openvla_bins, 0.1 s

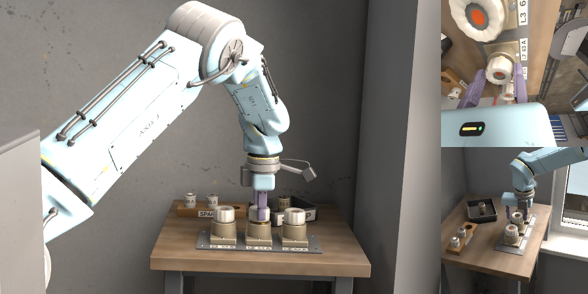R 81 133 1152, -1 98 18, 7 18 -98, 50. Camera 414, 2 -98 -19

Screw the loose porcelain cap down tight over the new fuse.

131 128 129 128 104 123 162
